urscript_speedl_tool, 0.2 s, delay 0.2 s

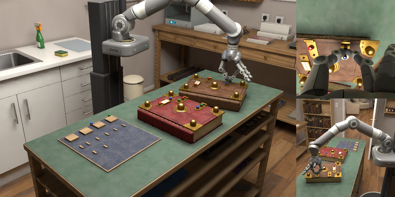R 492 645 1722, 0 100 0, 90 0 -43, 0, tips 0 -13 176, 30 122 159, 0 9 178, -30 121 160. Base. Camera 1616, 0 42 91, 100 0 0

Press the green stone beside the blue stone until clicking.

speedl(in_tool([0.000, 0.001, 0.010, 0.00, 0.00, 0.00]), a=5)
rq_move(255)
set_thumb([0.000, 0.014, -0.004])
set_index([0.000, -0.053, 0.046])
set_middle([0.000, -0.018, -0.009])
set_ring([0.000, -0.059, 0.051])
set_base([0.000, 0.000, 0.00])
